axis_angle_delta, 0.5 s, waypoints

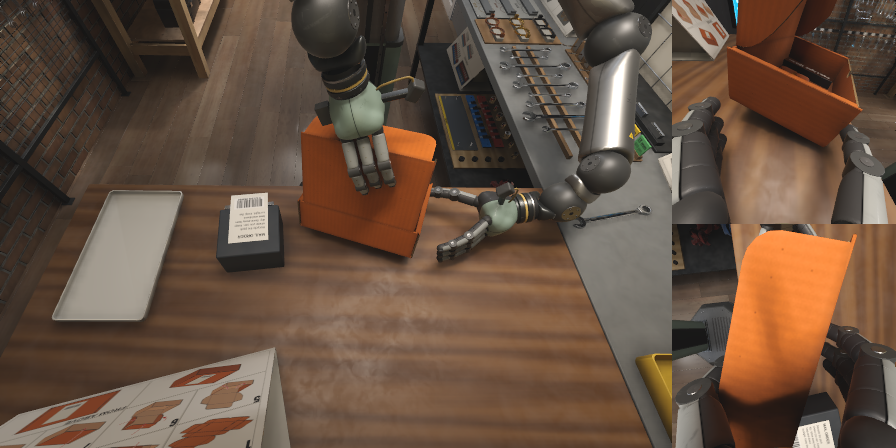R 532 -29 208, 5 36 -93, 100 -4 4, 81, tips 0 -53 145, 23 48 147, 0 46 147, -23 53 147. L 557 121 54, 1 -96 -28, -100 -1 0, 126, tips 0 74 145, 23 -76 146, 0 -76 146, -23 -75 146. Base. Camera 904 -104 612, -52 2 -86, 0 100 2

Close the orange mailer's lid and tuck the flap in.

right position: 1.9 -1.4 0.8; rotation: -0.08 -0.40 0.91 1.1; gripper: 8.8; thumb: 0.0 0.1 0.1; index: 0.0 -1.7 -0.1; middle: 0.0 0.8 0.0; ring: 0.0 0.0 0.0
left position: 0.0 1.1 1.6; rotation: 0.80 -0.31 -0.52 1.3; gripper: 12.2; thumb: 0.0 -0.1 0.0; index: 0.0 0.9 0.1; middle: 0.0 1.1 0.0; ring: 0.0 1.0 0.0
base: 0.0 0.0 0.0
